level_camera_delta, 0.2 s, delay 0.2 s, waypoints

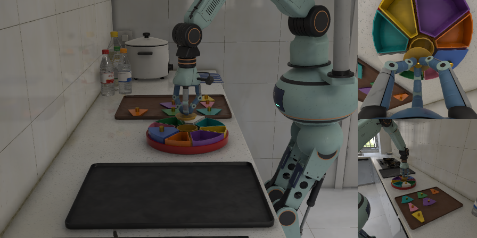R 23 413 1390, 0 100 1, -92 0 -39, 9, tips 0 -10 146, 10 6 146, -13 8 146. Base. Camera 514, 0 30 95, 100 1 0

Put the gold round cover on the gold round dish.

R502504485499501500516t500524484i468483473m532480472 B500500500
